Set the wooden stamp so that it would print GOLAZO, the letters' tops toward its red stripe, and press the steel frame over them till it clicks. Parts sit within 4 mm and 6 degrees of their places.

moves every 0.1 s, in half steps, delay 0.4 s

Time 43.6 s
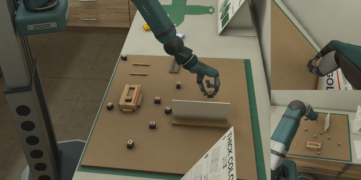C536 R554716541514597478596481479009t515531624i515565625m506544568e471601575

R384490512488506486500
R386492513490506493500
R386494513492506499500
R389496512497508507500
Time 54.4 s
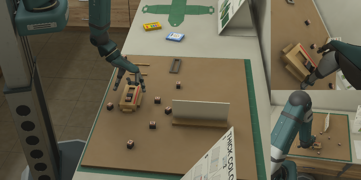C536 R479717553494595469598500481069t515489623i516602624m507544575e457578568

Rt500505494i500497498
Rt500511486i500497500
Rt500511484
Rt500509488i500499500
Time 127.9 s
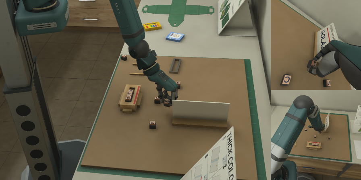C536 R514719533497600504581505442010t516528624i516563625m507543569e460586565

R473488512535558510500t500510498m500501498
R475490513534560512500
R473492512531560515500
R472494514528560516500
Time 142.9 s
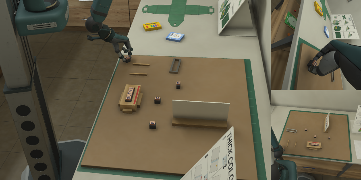C536 R474728630528592471571500571010t514530625i515567625m507543572e473596632

R500484500
hold
hold
hold
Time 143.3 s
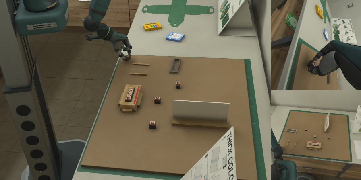C536 R474724631532590470568500574010t514530625i515567625m507543572e473593632

R500490494502502496500t501504499i500496499m500500499
R503480488504504491500i500495499m500500498
R505476472507512479500t501505499m500500497
R507474453512518466500i501495499
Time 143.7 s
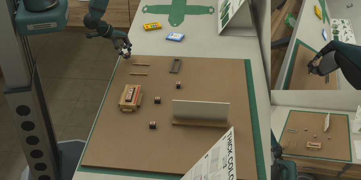C536 R474722631532590470568500574010t514530625i515567625m507543572e472591632

R511474429514528456500t501505499i501495499m500500498
R515474409513536453500t501506498i501494498m500501498
R515478391511542463500t501508498i501493498m500500497
R514480384508546475500t501509498i501492498m500500497
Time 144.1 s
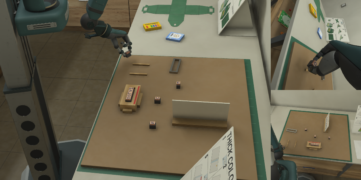C536 R475719628537588471570493571009t515530625i515566625m507544570e473592630

R516482381508546492500t501510497i501491498m500500497
R514484380508544506500t501510497i501490498
R514486380511544524500m500501498
R510490383518542540500
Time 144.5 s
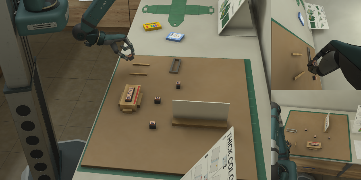C536 R479713608554577466581465548009t515531624i516566625m507544566e479607613

R509494395522536551500
R506498409525530554500
R505504426524524551500
R504510443523518544500
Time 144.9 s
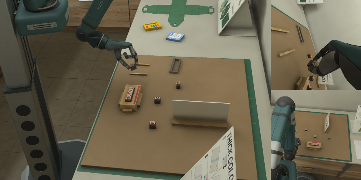C536 R481710584535584458594470518009t515531624i515565625m507545563e475597590

R504514465515512530500
R502514479509506519500
Rt501508498i501491498
Rt501505499i501495499
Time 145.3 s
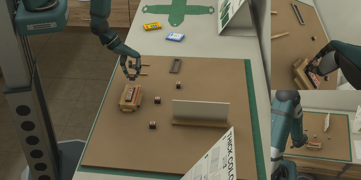C536 R481712568496595470600503496009t515531624i515565625m507545563e460572580

R498500499t501504499i501496499m500500502
hold
R500502500i500495499m500499503
R500508500498500499500
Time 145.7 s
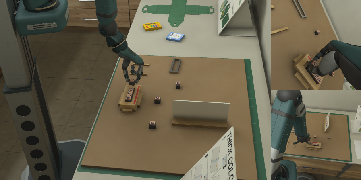C536 R481714565483596476599515493009t515531624i515566625m507545563e457570578

R497514501497498497500
R497518501
R500516500
R499512497
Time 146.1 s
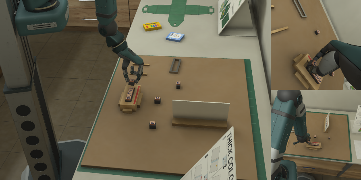C536 R481714565483596476599515493010t515530624i515566625m507544565e457570577

R500506496498500499500
R500504496
R501506498
R503506499
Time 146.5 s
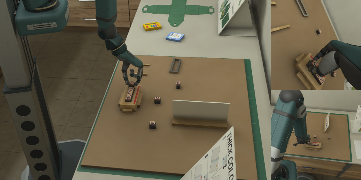C536 R481717565485596475599514494009t515530624i515566625m507544566e459574576

R503504499
R503502499
R503502499
R502502501498500495500
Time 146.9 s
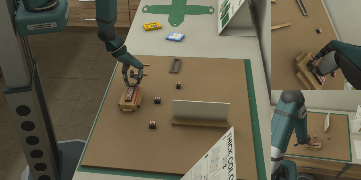C536 R481719564485596474599514494009t515530624i515566625m507544566e460575576

R499504502496500490500
R497504503492500488500
R495506502492500488500
R495504502494500489500
